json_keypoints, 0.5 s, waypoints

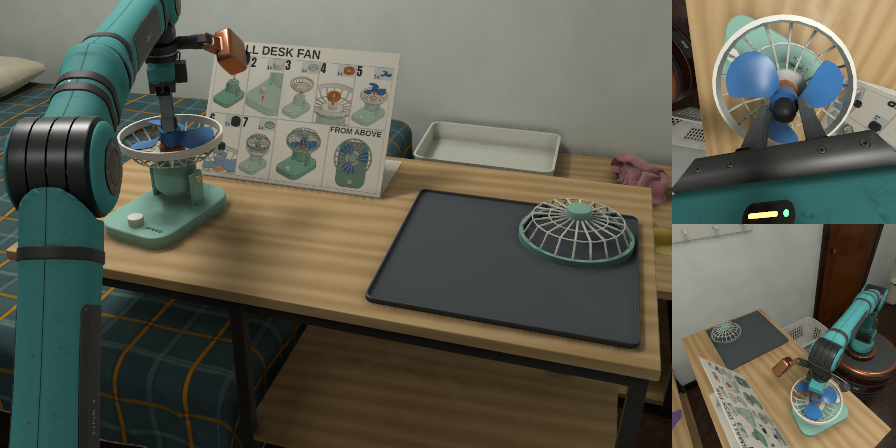R 837 427 975, 0 0 -100, 78 62 0, 39. Base. Camera -206 -525 1506, 76 43 -49, 48 -88 -2
{"arm": {"points": [837.7, 427.8, 1094.6, 814.3, 409.0, 974.7, 860.3, 445.6, 974.4]}, "base": [0.0, 0.0, 0.000]}

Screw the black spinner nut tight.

{"arm": {"points": [836.9, 427.3, 1094.8, 845.6, 398.9, 974.9, 828.5, 455.2, 974.8]}, "base": [0.2, 0.1, 0.000]}
